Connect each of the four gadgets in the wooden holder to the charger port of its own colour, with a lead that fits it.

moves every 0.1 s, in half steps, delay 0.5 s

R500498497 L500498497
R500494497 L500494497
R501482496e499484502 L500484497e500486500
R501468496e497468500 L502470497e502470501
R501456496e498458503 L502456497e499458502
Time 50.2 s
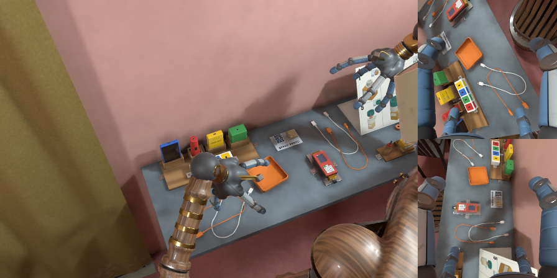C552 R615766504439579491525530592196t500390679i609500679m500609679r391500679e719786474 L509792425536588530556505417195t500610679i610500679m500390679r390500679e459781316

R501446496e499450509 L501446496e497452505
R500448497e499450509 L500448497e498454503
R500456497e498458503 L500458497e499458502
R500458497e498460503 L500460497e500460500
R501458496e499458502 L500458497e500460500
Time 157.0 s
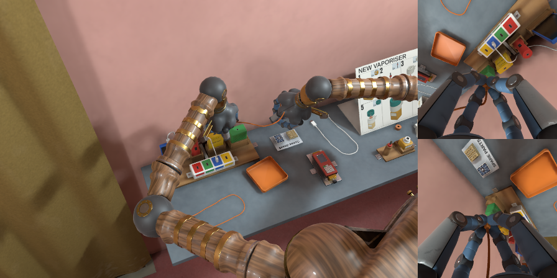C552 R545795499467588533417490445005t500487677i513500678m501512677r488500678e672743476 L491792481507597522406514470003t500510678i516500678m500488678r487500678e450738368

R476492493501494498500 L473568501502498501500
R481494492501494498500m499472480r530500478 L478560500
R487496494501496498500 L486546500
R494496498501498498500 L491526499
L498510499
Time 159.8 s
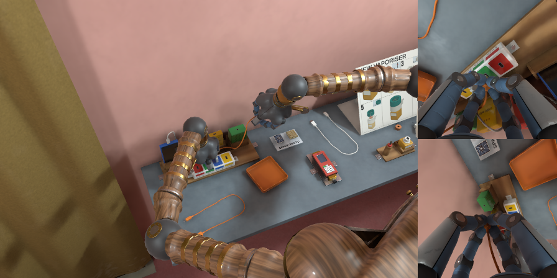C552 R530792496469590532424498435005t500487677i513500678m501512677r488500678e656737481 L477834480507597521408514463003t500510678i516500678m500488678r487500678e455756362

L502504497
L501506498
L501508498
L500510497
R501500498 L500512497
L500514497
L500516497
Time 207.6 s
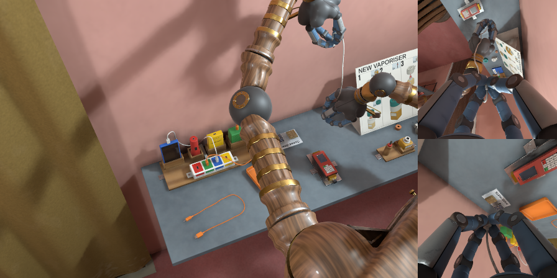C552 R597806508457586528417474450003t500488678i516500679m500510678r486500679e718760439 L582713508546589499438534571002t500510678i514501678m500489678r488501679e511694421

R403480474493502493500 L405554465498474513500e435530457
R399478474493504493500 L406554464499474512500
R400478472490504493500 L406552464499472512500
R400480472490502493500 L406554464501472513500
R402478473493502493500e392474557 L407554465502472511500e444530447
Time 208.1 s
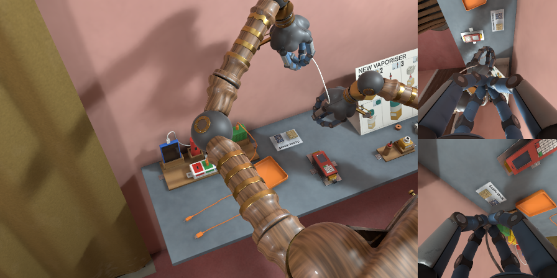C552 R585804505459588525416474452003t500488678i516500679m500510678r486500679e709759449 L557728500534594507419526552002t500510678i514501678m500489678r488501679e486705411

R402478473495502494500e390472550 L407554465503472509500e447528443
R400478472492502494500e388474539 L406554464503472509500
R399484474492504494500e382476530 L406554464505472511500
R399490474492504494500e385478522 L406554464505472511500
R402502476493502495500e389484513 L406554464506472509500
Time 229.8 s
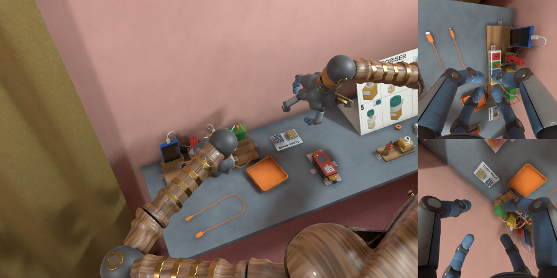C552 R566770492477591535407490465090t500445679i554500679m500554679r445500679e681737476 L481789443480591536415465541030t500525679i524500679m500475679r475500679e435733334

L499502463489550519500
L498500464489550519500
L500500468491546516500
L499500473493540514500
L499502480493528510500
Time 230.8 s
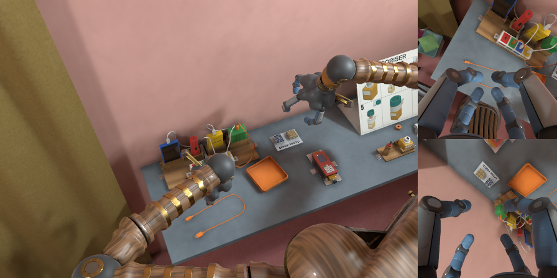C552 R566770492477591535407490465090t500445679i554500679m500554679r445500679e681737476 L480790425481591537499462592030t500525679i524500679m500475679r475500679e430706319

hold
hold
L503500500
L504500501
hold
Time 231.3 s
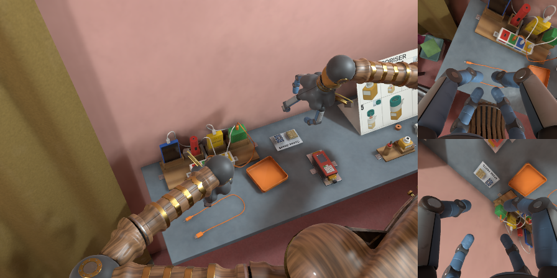C552 R565770492477591535407490465090t500445679i554500679m500554679r445500679e681737476 L479790425482591537503463593030t500525679i524500679m500475679r475500679e430705318

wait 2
Lt500506502i508500503m500495502r492500503
Lt500528507i529500508m500473507r471500508
Lt500557506i574500504m500443506r427500504
Lt500565500i605500480m500429499r395500479
Lt500550494i581500475m500443493r419500475
Lt500531492i539500481
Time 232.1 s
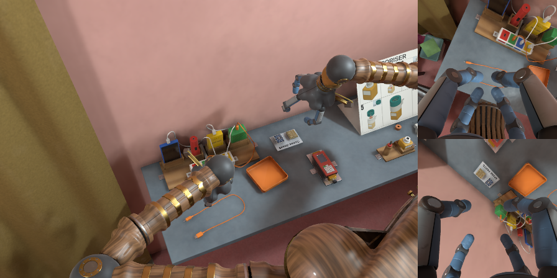C552 R565770492477591535407490465090t500445679i554500679m500554679r445500679e681737476 L480790425482591537503463593032t500526680i526500680m500474679r474500680e430705318

Li515500489r484500489
Li512500491r489500492
Lt500501499m500498499
Lt500497500m500499499
R500500497 L502502497t500491500m500505500
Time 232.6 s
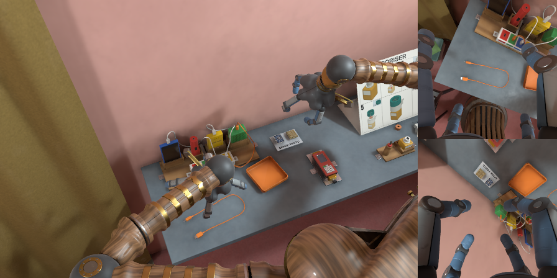C552 R565770492477591535407490465090t500445679i554500679m500554679r445500679e681737476 L480790425482591537503463593184t500601682i632500669m500398682r368500668e430705318

R495504497500498500500 L504508498498498499500t500487500m500511500
R490506493497496500500 L507512497497496498500t500489500m500512500
R487508491497494500500 L507516497495496497500t500492500m500511500
R484510491497492500500 L508522496493494495500t500495500m500511500
R482510490497492500500 L509526497495494494500t500495500m500511500
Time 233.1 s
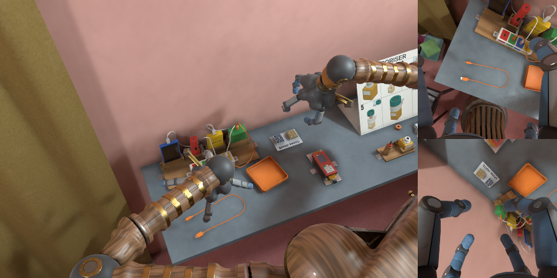C552 R565770492477591535407490465090t500445679i554500679m500554679r445500679e681737476 L480791425482591537503463593195t500609679i646500658m500391679r356500659e430705318

R478512490496492502500 L511530495493494493500t500494500m500511500
R475514487496490502500 L511534495493492493500t500493500m500511500
R473518486496490502500 L512538496490490493500t500492500m500511500
R469520486496488502500 L515542496489490492500t500492500m500511500
R466520486495486504500 L515544496490490490500t500492500m500511500
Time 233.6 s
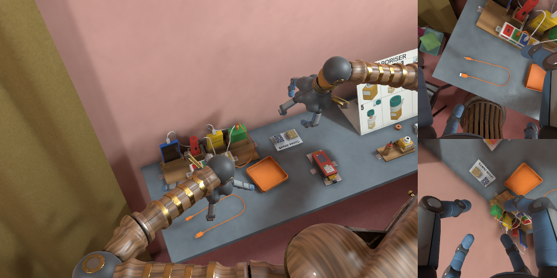C552 R561773491475592531409489460090t500445679i554500679m500554679r445500679e678739476 L482796424484593532497467594161t500592679i646500658m500412679r356500659e430709322

R467520484495486504500 L515546496490490493500t500492500m500512500
R467520482495488504500 L516544494490488493500t500492500m500512500
R465520483495488504500 L515544496489488492500t500492500m500512500
R467520484497486505500e480508501 L513546495489490492500t500491500m500512500
R466520486497486505500 L513546495490490493500t500489500m500513500
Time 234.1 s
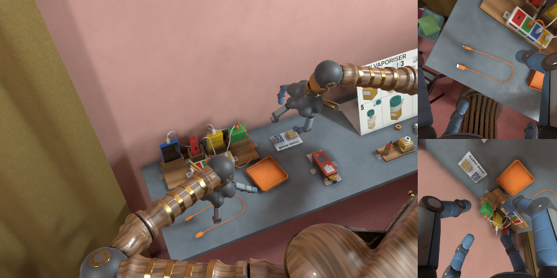C552 R552779487470592524414485451090t500445679i554500679m500554679r445500679e673743476 L485808423489597522486477596131t500580679i646500658m500429679r356500659e431716327

R464520485497486505500 L512542496490490493500t500488500m500513498
R465520483497486505500 L512542496492492494500t500488500m500513492
R467522484497486505500 L509540497492494497500t500488500m500512488
R465522483497486505500 L509536497494494498500t500487498m500511487
R465520483495488507500 L507530497497494498500t500487493m500511492
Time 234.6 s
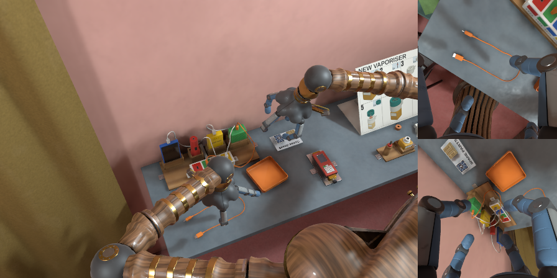C552 R543784484466592516421481442090t500445679i554500679m500554679r445500679e669745476 L488820422494599511476487596102t500567679i646500658m500445679r356500659e433724332

R467520484495488507500 L507528497497496498500t500488489m500511496
R467520484497486505500 L504526498497498498500t500490488m500510498
R464520485497486505500 L504526498498498499500t500489491m500506499
R466520486498488506500 L504526498498498499500t500491495m500505500
R469520486498488506500 L504526498498498499500t500493498m500505500
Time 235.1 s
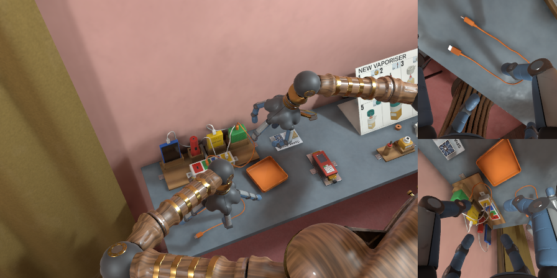C552 R531791479460591507431475432090t500445679i554500679m500554679r445500679e661750475 L491832421498600503468496595057t500544676i646500658m500467664r356500659e436733336

R473518486498490506500e482508497 L502524497t500495500
R476514488498492506500 L504524498t500496500m500502500
R479512488498492506500 L504526498498498499500t500496500
R481512489497492505500 L504526498t500499499m500501499
R486510493498494503500 L503522500t500496497i497500502m500506496r500500499
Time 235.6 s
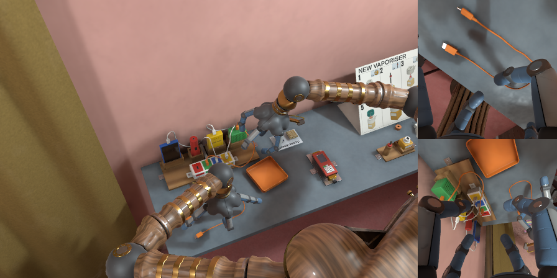C552 R521797475455589499442470425090t500445679i554500679m500554679r445500679e655754474 L492840421499600500466499594030t500528663i646500658m500478663r356500659e438737338

R487508494500494503500 L501518498t500497500i500500499m501500500r498500498
R490506493500496503500 L501514498t500498499i499500500m500503498r498500498
R493504495499498502500 L501512498t500495497i496500504m500508495r501500500
R498500496499498502500 Lt500499500i501500499m499500500r496500497
R500498497 L503500500t500501502i502500498m500495503r497500497
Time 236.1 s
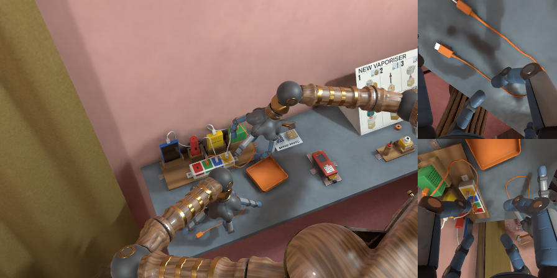C552 R515801472452587493448466421090t500445679i554500679m500554679r445500679e652756473 L492847421500600499465501594023t500523662i646500658m500481662r356500659e439741338

Lt500502503r493500494
Lr495500496
hold
Lr498500498
R503500500
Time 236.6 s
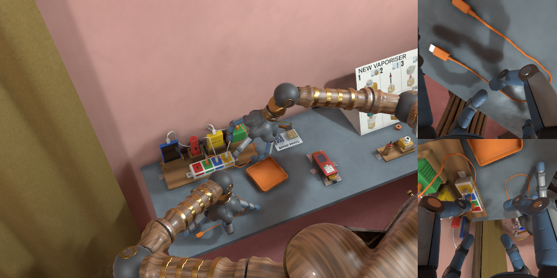C552 R513802471451587491452464420090t500445679i554500679m500554679r445500679e650757473 L492851421500600499465501594013t500518661i643500660m500486659r360500663e440743339

R504500501
R504498501
hold
hold
hold
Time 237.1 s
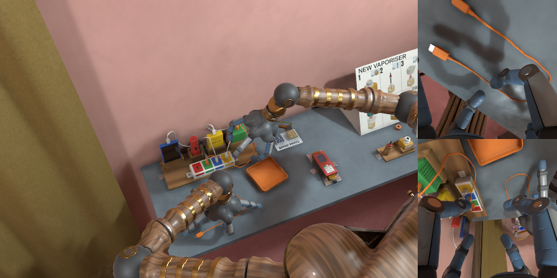C552 R513802471451587491452464420090t500445679i554500679m500554679r445500679e650758473 L492850421500600500465500594020t500520663i646500657m500481662r355500658e440743339

L501502498
L501506498
L504510498
L503510500
L501510498
L501510498
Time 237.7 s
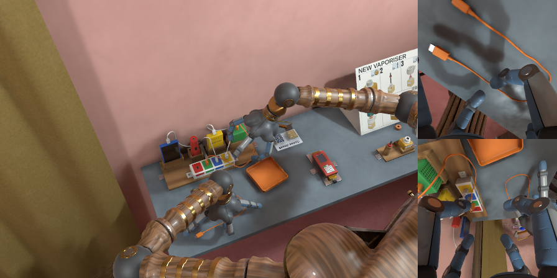C552 R513802472451587491452464420090t500445679i554500679m500554679r445500679e651758473 L492851421500600500465500594020t500520663i646500657m500481662r354500658e440743339

L501510498
L501510498
L502510497
L501498498
hold
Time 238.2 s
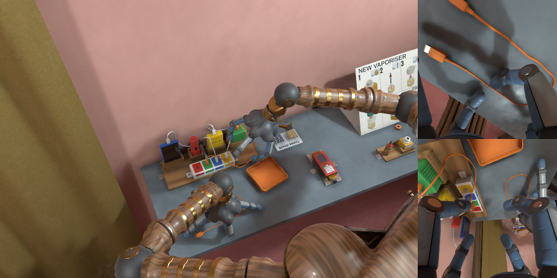C552 R513802472451587491452464420090t500445679i554500679m500554679r445500679e651758473 L492854421500600500465500594020t500520663i646500657m500481662r354500658e440745339

hold
hold
hold
hold
L504500498t500497501m500503501
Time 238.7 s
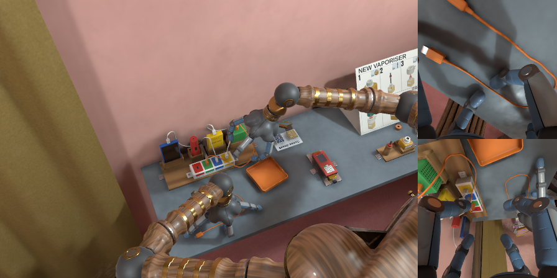C552 R513802472451587491452464420090t500445679i554500679m500554679r445500679e651758473 L492854421500600500465500594020t500520663i646500657m500480662r354500658e441745339

Lt500495500m500504500
L502500497m500505500
Lt500495500m500505500
Lt500496500m500505500
Lt500496500m500505500
Lt500496500m500505500
Lt500496501m500504501
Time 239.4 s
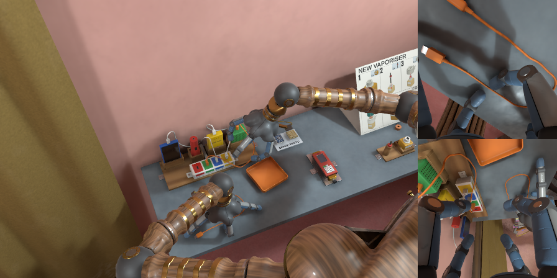C552 R513802472451587491452464420090t500445679i554500679m500554679r445500679e651758473 L492854421500600500465500594013t500516663i646500657m500483663r354500658e441745339

L503502500t500496501m500505501
Lt500496500m500506502
L501502498t500500499m500502500
L501502498t500496497i500500501m500505496r501500501
Lt500493495i497500503m500507493r506500505
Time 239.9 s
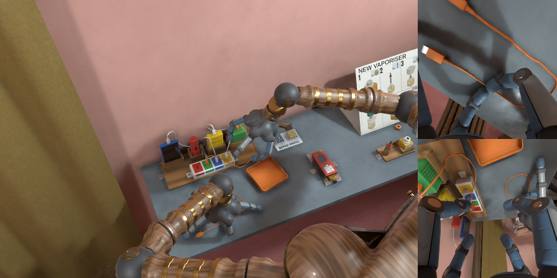C552 R513802472451587491452464420090t500445679i554500679m500554679r445500679e651758473 L492855421500600500465500594000t500510662i646500657m500490662r354500658e441745339

Lt500492495i493500506m500510493r507500506
Li492500506m500510493r508500506
Li492500506r508500506
Li492500506r508500506
Li492500505r508500505
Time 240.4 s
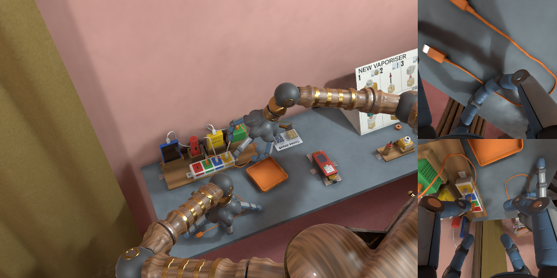C552 R513802472451587491452464420090t500445679i554500679m500554679r445500679e651758473 L492854421500600500465500594000t500508664i646500657m500493664r354500658e441745339

Li492500505r508500505
L500496500i492500505r508500505
L496480499i492500505r508500505
L488460499i492500505r508500505
L480436501502494501500i492500505r508500505
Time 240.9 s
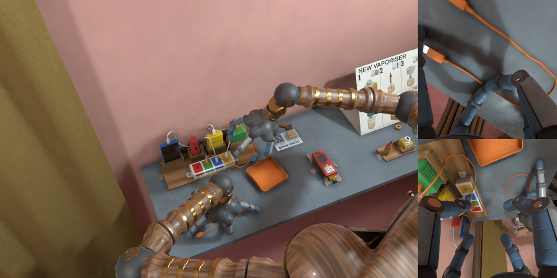C552 R513802472451587491452464420090t500445679i554500679m500554679r445500679e651758473 L492854421500600500465500594000t500507664i636500665m500492664r363500665e441745339

L476420500503484500500i492500504r509500505
L475418497504468498500i492500504r509500504
L474422499507454497500i493500504r506500503
L476430500508448496500r504500502
L478436500509446494500
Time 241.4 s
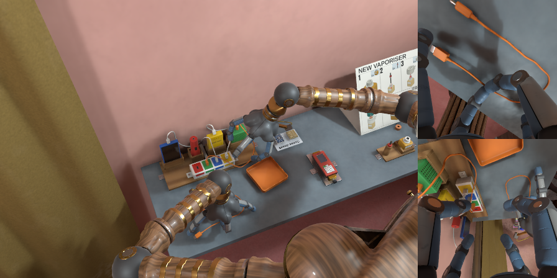C552 R513802472451587491452464420090t500445679i554500679m500554679r445500679e651758473 L490848421500600500464500593000t500507664i626500671m500492664r373500671e439743338

L478440500509444494500
L480440498507444493500
L480440498507446493500
L478440500508446491500e500500468
L478440500508446489500
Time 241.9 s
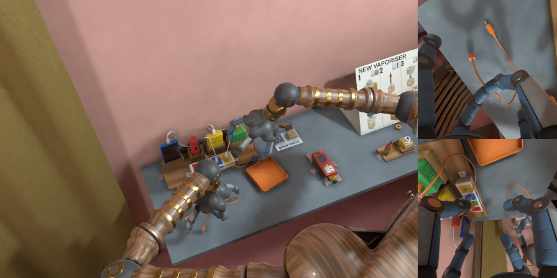C552 R513802472451587491452464420090t500445679i554500679m500554679r445500679e651758473 L483827421502600506432496573000t500507664i616500677m500492664r383500677e435736327

L480440501508446489500
L480440501506446487500
L480440498506448487500
L481440499507448486500
L478440500506448485500
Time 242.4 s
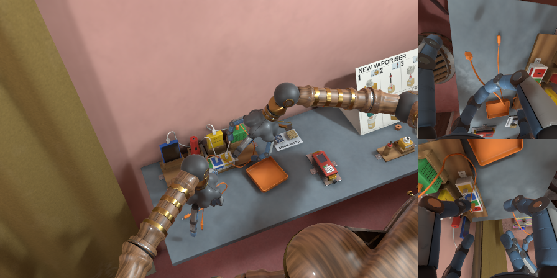C552 R513802472451587491452464420090t500445679i554500679m500554679r445500679e651757473 L476810422503599516404499528000t500507664i616500677m500492664r384500677e435737315

L480438501506448485500e499498487
L480436501506448485500e498494489
L481424499505448482500e497490491
L481410499505450482500
L484394499504458483500
